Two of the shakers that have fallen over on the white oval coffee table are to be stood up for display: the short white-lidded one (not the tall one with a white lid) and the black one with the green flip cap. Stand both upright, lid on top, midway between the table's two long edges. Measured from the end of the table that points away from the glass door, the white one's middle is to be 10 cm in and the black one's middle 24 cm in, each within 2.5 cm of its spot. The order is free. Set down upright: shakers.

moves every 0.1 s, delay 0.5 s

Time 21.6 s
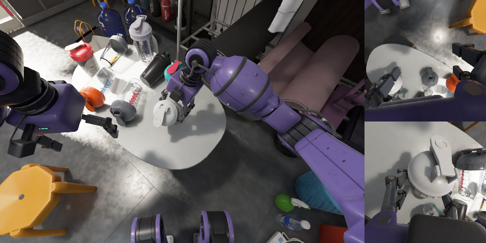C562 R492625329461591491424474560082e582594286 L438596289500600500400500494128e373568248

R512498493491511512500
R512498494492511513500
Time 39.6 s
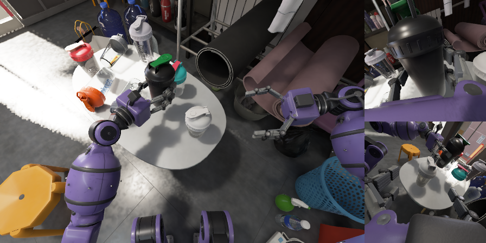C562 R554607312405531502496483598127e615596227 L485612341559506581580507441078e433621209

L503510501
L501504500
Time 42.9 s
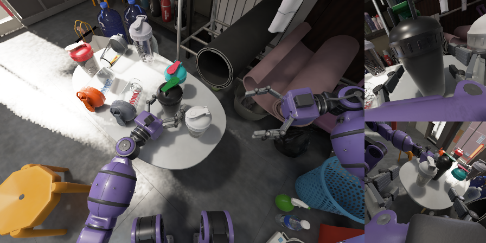C562 R554607312405531502496483598127e615596227 L487629338559501581581507441114e437621205

L486474480
L491473488
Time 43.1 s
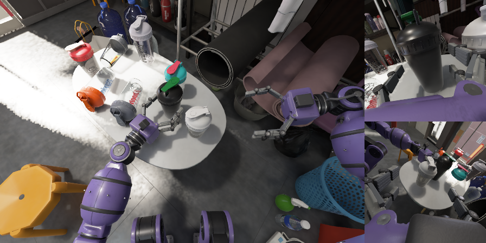C562 R554607312405531502496483598127e615596227 L482628332559501581581507441114e434619198

L495475494
L498484497
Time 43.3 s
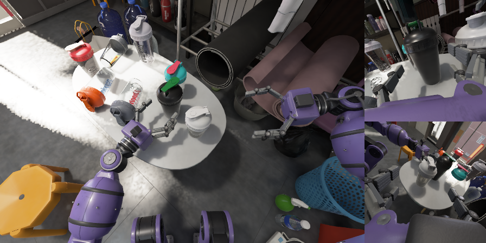C562 R554607312405531502496483598127e615596227 L477624325558501581581507442114e431616191

L500494499
hold
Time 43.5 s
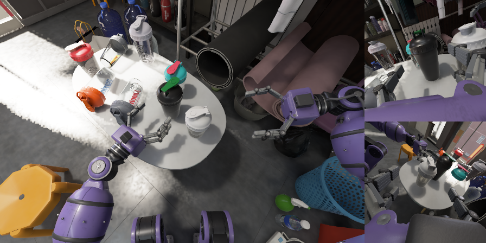C562 R554607312405531502496483598127e615596227 L474620321559501581581506441114e427613186

hold
hold
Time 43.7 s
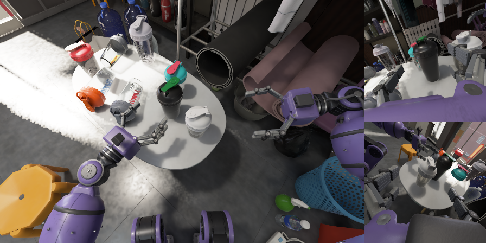C562 R554607312405531502496483598127e615596227 L472614319559501581581507441114e422612185

hold
hold
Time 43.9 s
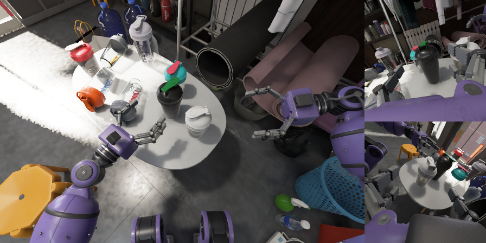C562 R554607312405531502496483598127e615596227 L472611318559501581581507441114e422611185

hold
hold
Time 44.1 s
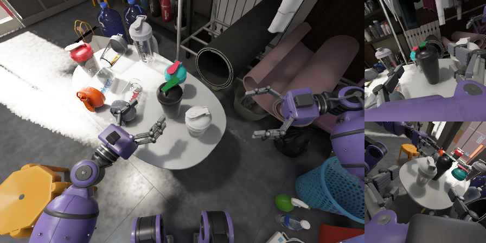C562 R554607312405531502496483598127e615596227 L472611318559501581581507441114e422611185

hold
hold
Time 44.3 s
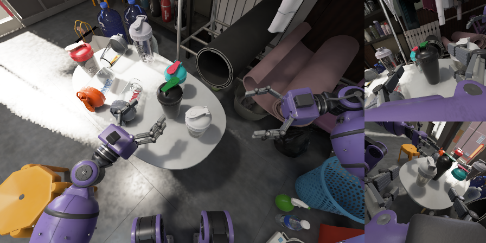C562 R554607312405531502496483598127e615596227 L472611318559501581581507441114e422611185

hold
hold
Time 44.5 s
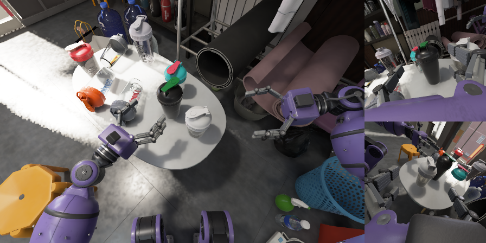C562 R554607312405531502496483598127e615596227 L472611318559501581581507441114e422611185

hold
hold
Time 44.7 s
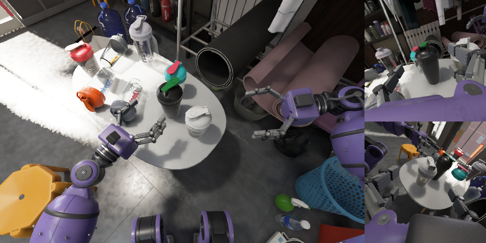C562 R554607312405531502496483598127e615596227 L472611318559501581581507441114e422611185

hold
hold
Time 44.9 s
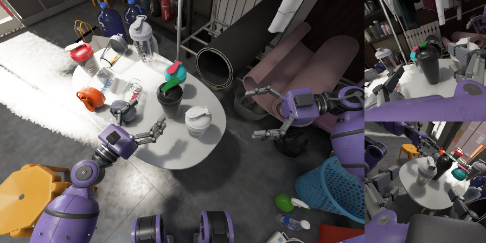C562 R554607312405531502496483598127e615596227 L472611318559501581581507441114e422611185

done
